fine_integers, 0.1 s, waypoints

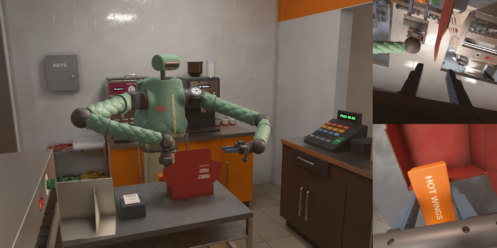R 629 -132 118, 0 0 -100, 100 -4 0, 55. L 751 194 273, -4 -100 0, 100 -4 -3, 42. Base. Camera 2336 -550 775, -93 30 -19, 31 95 -2
62935,-13219,11795,22653,21724,-63,5519,75089,19435,27260,12265,12103,-12654,4155,0,0,0

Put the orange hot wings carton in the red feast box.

63193,-7026,11721,22495,21971,-6,5244,75082,19486,27296,12457,12076,-12645,4155,-6,3,-2
